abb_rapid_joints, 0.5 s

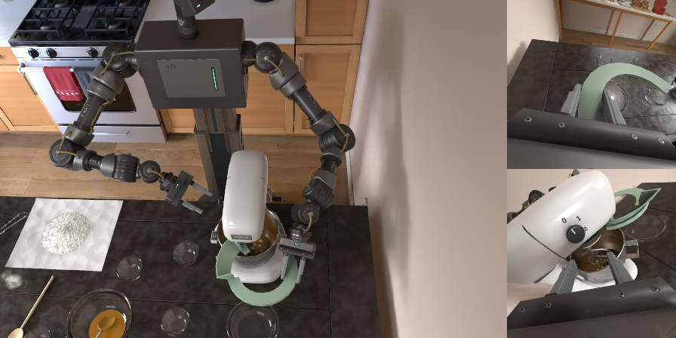R joints 57 31 -79 116 -26 -22 -94, 480 44 330, 28 85 -45, 87 -42 -26, 56. L joints 36 43 -40 85 -22 -26 -120, 714 340 255, 83 -22 -51, -25 -97 0, 38. Torso joints 930. Base. Camera 1289 331 1547, -61 -8 -78, -5 100 -6
T_ROB_R: MoveAbsJ [57.3,31.4,-78.8,115.8,-26.1,-21.5,-94.3], vmax, fine, tool0;
T_ROB_R: g_MoveTo 55.9;
T_ROB_L: MoveAbsJ [35.6,42.9,-40.1,84.8,-22.3,-26.0,-119.7], vmax, fine, tool0;
T_ROB_L: g_MoveTo 38.2;
Set_torso [930.5];
Set_base [0.0,0.0,0.0];

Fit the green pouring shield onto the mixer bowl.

T_ROB_R: MoveAbsJ [59.0,31.9,-81.6,118.8,-19.8,-24.2,-127.3], vmax, fine, tool0;
T_ROB_L: MoveAbsJ [35.4,43.0,-39.8,84.9,-22.3,-25.4,-119.3], vmax, fine, tool0;
T_ROB_L: g_MoveTo 28.5;
